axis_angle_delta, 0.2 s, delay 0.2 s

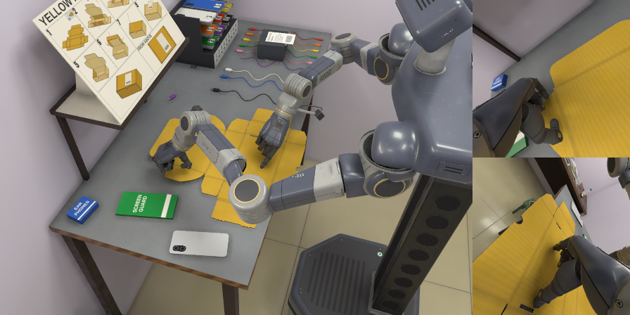R 405 -42 12, 35 1 -94, -1 100 1, 73, tips 15 -14 122, 16 105 124, 6 43 74, -10 40 67, -21 39 60. L 663 114 17, -11 -2 -99, -98 -15 11, 29, tips 16 -18 106, 15 -81 109, 6 -43 74, -10 -40 66, -22 -39 59. Base. Camera 180 895 1005, 23 -65 -73, -95 -32 -2

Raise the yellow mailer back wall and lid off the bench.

right position: 0.4 -0.4 -1.4; rotation: -0.53 0.63 -0.56 0.7; gripper: 5.8; thumb: 0.5 2.1 0.5; index: 0.2 -1.1 0.3; middle: 0.0 0.0 0.0; ring: 0.0 0.0 0.0; little: 0.1 -0.1 0.0
left position: -0.9 -0.2 2.1; rotation: -0.02 0.95 -0.32 1.1; gripper: 1.4; thumb: -0.1 0.0 0.1; index: 0.3 1.9 -0.7; middle: 0.0 0.0 0.0; ring: 0.0 0.0 0.0; little: 0.0 0.0 0.0
base: 0.0 0.0 0.0
